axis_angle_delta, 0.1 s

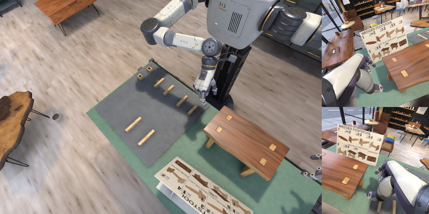R 449 166 263, -1 43 -90, 100 3 0, 41, tips 16 9 124, 15 85 126, 6 44 74, -10 40 66, -22 39 59. L 434 605 261, 1 -40 -91, -100 -3 0, 40, tips 15 -9 124, 15 -85 126, 6 -43 74, -10 -40 66, -21 -39 60. Base. Camera 838 333 946, -26 -39 -88, -71 70 -10

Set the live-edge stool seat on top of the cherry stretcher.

done
